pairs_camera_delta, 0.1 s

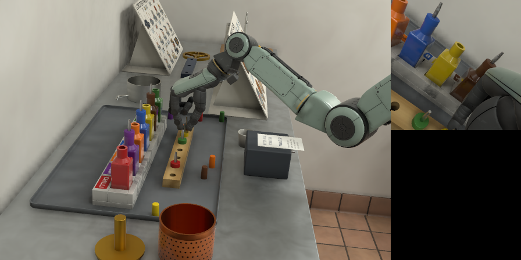R -30 -16 1372, -12 91 40, -99 -15 5, 0, tips 19 43 149, 22 66 150, 8 53 89, -14 49 79. Base. Camera 594, 6 -91 -40

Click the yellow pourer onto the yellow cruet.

position x=+0 y=-22 z=-11 rotation rx=+0.0 ry=-0.2 rz=+0.1 thumb thumb_x=+1 thumb_y=+8 thumb_z=-3 index index_x=+2 index_y=-8 index_z=-3 middle middle_x=+0 middle_y=-1 middle_z=-4 ring ring_x=+0 ring_y=+0 ring_z=-4 | base forward=+0 left=+0 turn_left=+0.0
